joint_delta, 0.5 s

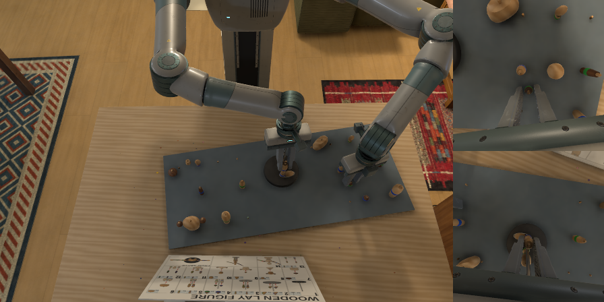R joints 91 0 -96 81 -98 81 -108, 638 124 96, 17 3 -98, 17 -99 0, 20. L joints 98 45 -116 87 -83 69 -120, 664 346 39, 0 0 -100, -35 94 0, 26. Torso joints 760. Base. Camera 1128 7 1089, -48 -6 -88, -3 100 -6

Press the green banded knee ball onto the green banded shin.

R490498494491493493496480 L496497501492503499495474 B500500500
